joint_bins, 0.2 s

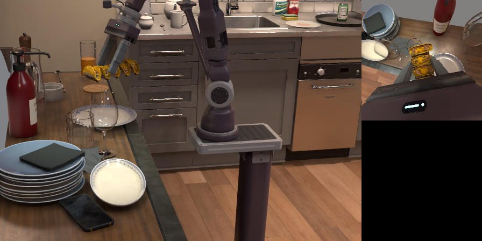R joints 15 6 -26 102 33 65 101, 427 -150 1162, 44 23 -87, 45 -89 -1, 58. Camera 601 1633 1656, -21 -91 -35, -98 21 3

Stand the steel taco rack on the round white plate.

144 151 123 127 146 118 106 111
